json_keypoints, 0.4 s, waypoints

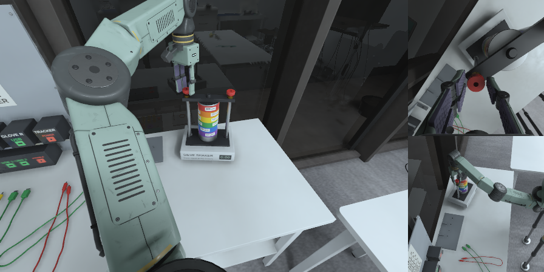R 827 -78 1059, 0 0 -100, -78 -63 0, 37. Base. Head -12 42. Camera 238 -17 1355, 73 -15 -67, -21 -98 0
{"arm": {"points": [827.2, -78.7, 1179.3, 849.4, -60.5, 1059.3, 804.8, -96.4, 1059.3]}, "base": [0.0, 0.0, 0.000], "head": [-0.210, 0.732]}

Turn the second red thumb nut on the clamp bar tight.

{"arm": {"points": [827.1, -79.7, 1179.3, 843.6, -65.5, 1059.4, 810.3, -93.1, 1059.3]}, "base": [0.0, -0.1, 0.000]}
